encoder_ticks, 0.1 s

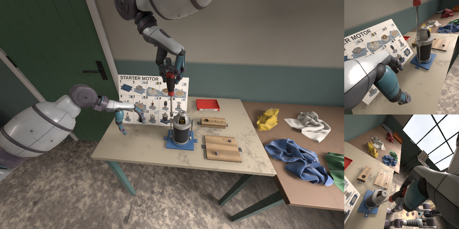R joints 147 2 -119 78 130 -115 164, 650 56 377, -20 0 -98, -26 -96 5, 11, tips 25 37 153, 25 82 154, 9 55 79. L joints 49 56 -22 116 80 -70 5, 619 244 126, -18 -25 -95, -81 58 0, 84, tips 22 -6 153, 33 -110 155, 9 -110 154. Torso joints 466. Base. Camera 207 8 611, 72 7 -69, 9 -100 0
3724,2068,692,2939,3527,740,3914,11,25,37,153,25,82,154,9,55,79,2606,2688,1794,3362,2955,1249,2108,84,22,-6,153,33,-110,155,9,-110,154,466,0,0,2048

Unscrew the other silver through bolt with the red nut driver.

3741,2055,640,2903,3639,753,4008,0,29,78,134,31,40,135,9,55,79,2607,2690,1797,3364,2957,1249,2108,85,22,-5,153,34,-110,155,9,-111,154,465,0,0,2048
